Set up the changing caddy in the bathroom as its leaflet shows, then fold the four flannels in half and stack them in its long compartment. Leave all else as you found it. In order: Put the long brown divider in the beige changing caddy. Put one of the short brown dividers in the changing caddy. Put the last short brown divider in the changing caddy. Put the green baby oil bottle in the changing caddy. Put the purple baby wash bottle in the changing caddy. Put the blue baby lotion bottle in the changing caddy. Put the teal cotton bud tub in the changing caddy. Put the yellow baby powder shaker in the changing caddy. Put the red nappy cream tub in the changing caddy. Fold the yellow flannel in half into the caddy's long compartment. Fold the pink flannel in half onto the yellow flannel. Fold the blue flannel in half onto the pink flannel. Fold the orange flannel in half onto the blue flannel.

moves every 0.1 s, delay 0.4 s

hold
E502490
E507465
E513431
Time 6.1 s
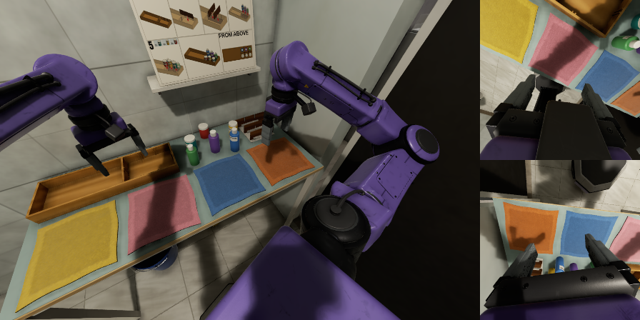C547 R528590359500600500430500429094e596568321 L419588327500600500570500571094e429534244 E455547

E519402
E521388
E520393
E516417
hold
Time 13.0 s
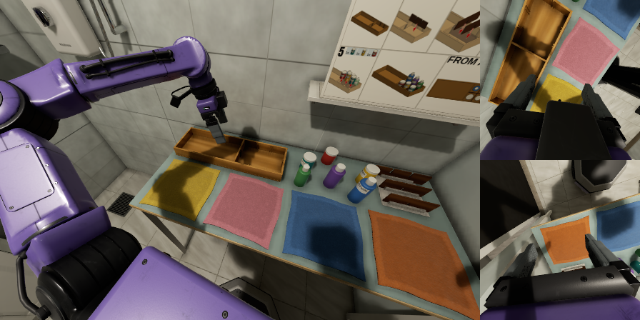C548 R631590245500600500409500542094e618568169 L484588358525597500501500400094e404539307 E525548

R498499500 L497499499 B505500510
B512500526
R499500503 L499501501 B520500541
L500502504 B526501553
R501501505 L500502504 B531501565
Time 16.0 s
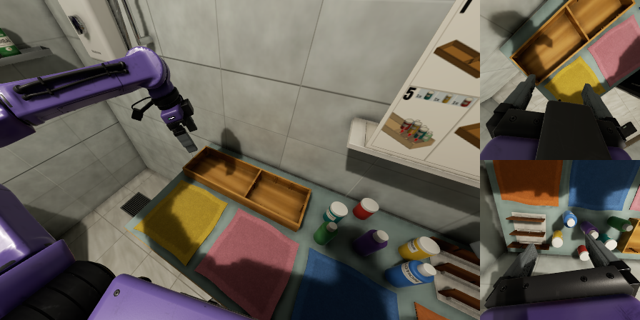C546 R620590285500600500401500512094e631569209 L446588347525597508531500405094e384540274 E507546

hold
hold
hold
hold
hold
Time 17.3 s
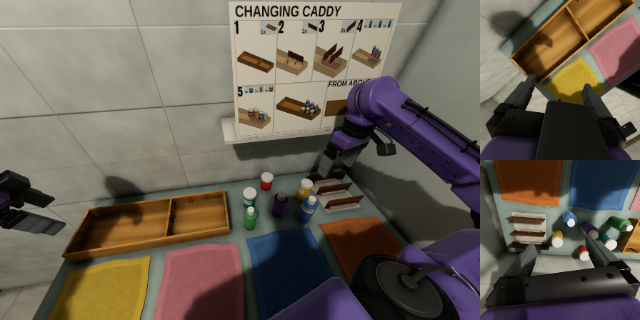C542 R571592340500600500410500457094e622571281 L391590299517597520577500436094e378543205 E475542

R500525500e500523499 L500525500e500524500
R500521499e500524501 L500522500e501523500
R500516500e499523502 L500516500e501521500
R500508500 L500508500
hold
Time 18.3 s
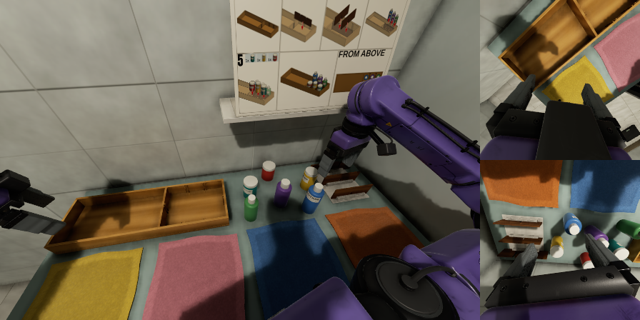C542 R571592340500600500410500457094e622570281 L391590299517597520577500436094e378542205 E475542

R516508504502488496500
R521510505502485494495
R523512505502483494500
R524512506502482494494
R524512506503482494500
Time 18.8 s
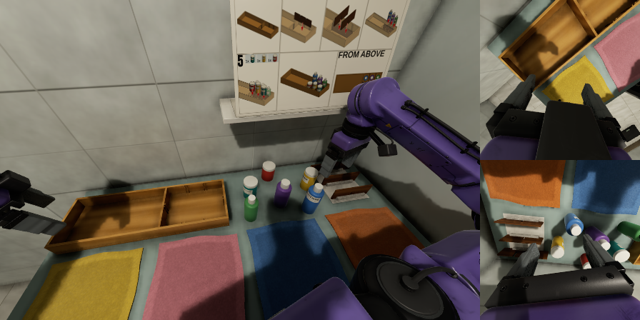C542 R574593340502600501412502452086e622571280 L391590299517597520577500436094e378542205 E475542

R524512506503482493495
R524512506503482493500
R523512506502482493494
R522512508502482493500
R521512509503482492495
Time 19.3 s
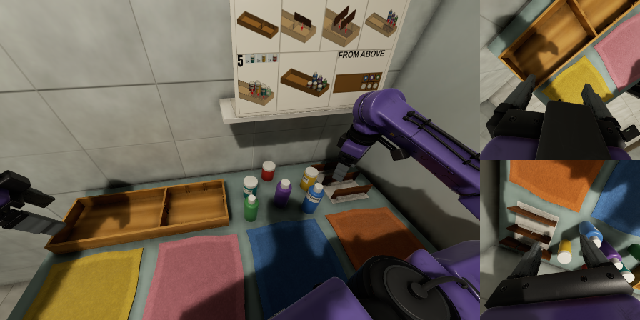C542 R584599343510599506429512430070e624574274 L391590299517597520577500436094e378542205 E475542

R520513512504483492500
R518513514504483491495
R515513517504484490500
R513513520505485489495
R510514524506486488500
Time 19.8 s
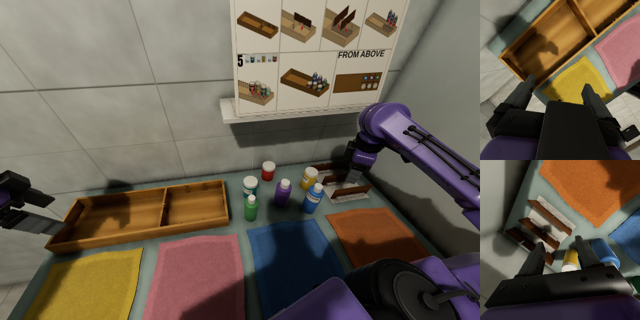C542 R595604347518597515454522414059e625579270 L391590299517597520577500436094e378542205 E475542

R508514527507487487495
R506514528507487487500
R505514529507487487495
R504514529507487487500
R504513528507488487497
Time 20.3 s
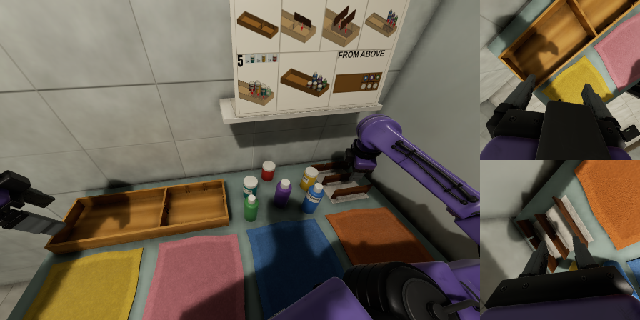C542 R601611356529592528481534408044e624583271 L391590299517597520577500436094e378542205 E475542

R504511523506490489500
R503508518505492492500
R501504510503495496500
R500502504
hold
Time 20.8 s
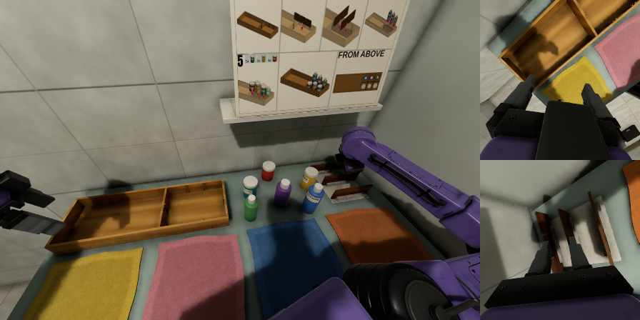C542 R604617369540580544508544411036e624584274 L391590299517597520577500436094e378542205 E475542

R500500500501500500500
hold
hold
R499501504498500500500
R498502508496500499500
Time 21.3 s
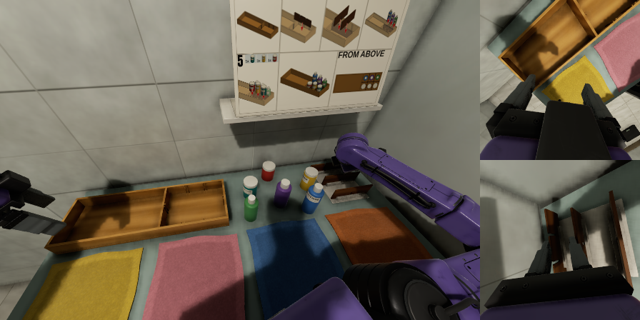C542 R604619373542577549516547413036e624584274 L391590299517597520577500436094e378542205 E475542

R497505514494500499500
R497506518492500499500
R497507520491500498500
R496507519491500498500
R497509516489500498500
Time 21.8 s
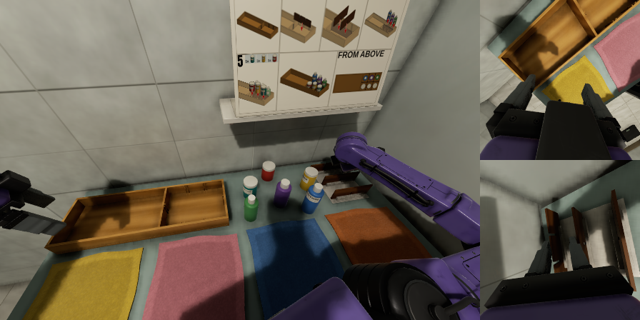C542 R604620375542578547516544412036e623583278 L391590299517597520577500436094e378542205 E475542

R497510513487500498500
R498512508486500497500
R499514503486500497500
R500514500487500498500
R500512500488500498500
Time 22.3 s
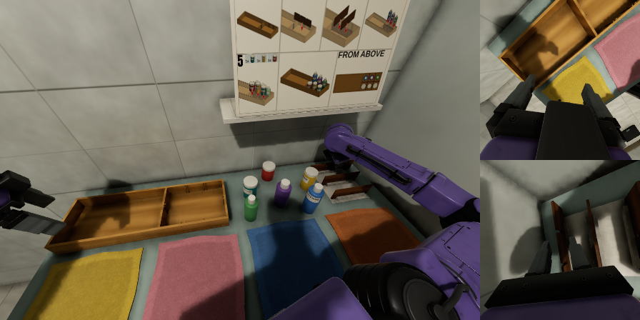C542 R603623383545583534517529406036e617579292 L391590299517597520577500436094e378542205 E475542

R500510500490500498500
R500510499492500498500
R500508499495500499500
R500506499496500500500
hold
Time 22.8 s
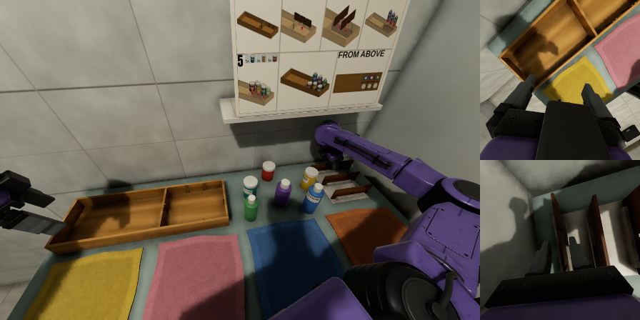C542 R602629385548586515518508402036e612577302 L391590299517597520577500436094e378542205 E475542

hold
R500500500
hold
hold
R500500500500500500491
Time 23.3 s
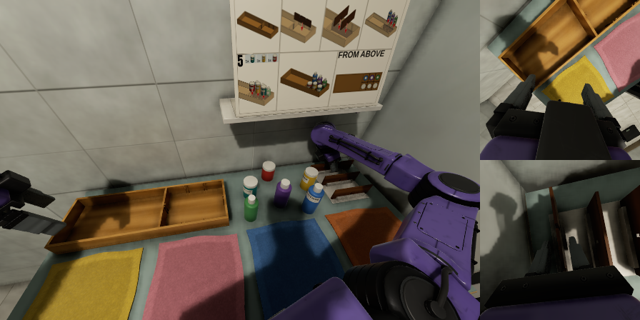C542 R602633384549587509518500402036e610577304 L391590299517597520577500436094e378542205 E475542

hold
hold
hold
R500500500500500500482
hold
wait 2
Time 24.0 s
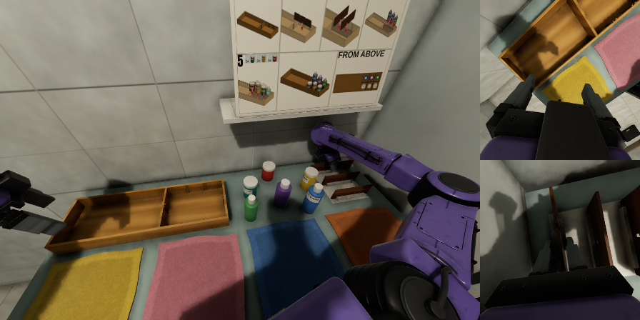C542 R602633384549587509518500402027e610577304 L391590299517597520577500436094e378542205 E475542

R500500500500500500495
R500500500500500500495
hold
hold
hold
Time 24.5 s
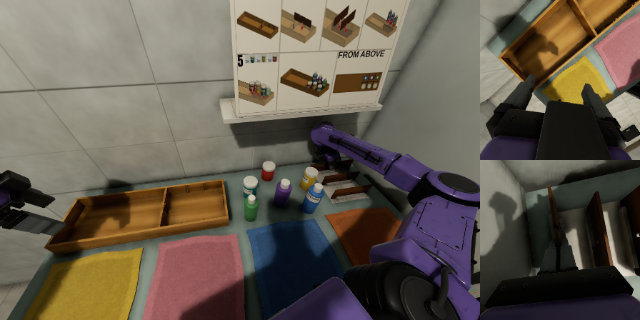C542 R602633384549587509518500402009e610577304 L391590299517597520577500436094e378542205 E475542

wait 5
R500497500
R500494500
R500490500
R500488500501500500500
R500486500505500501500
R501485500510500501500
R503486499515500502500
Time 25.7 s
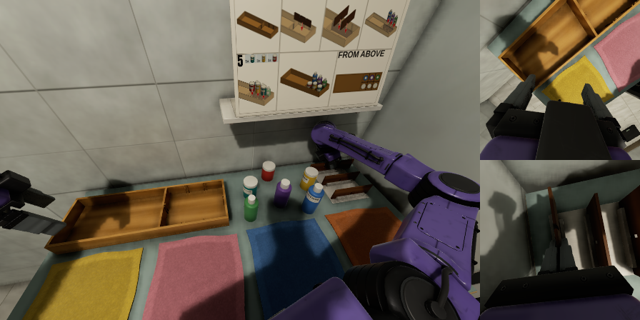C542 R602631384549587508518499402009e610576303 L391590299517597520577500436094e378542205 E475542

R504488498518500503500
R504489498519500504500
R504489497519500504500
R505487492519500503500
R507484486518500503500
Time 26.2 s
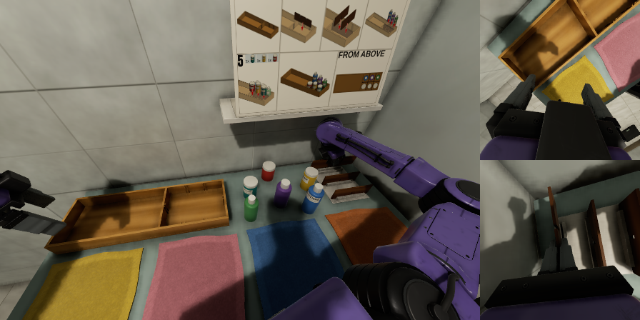C542 R603625384547585523518517403009e615578296 L391590299517597520577500436094e378542205 E475542

R508483479514500502500
R509482473510500502500
R507480470508500502500
R505476469507500501500
R499469470505500501500
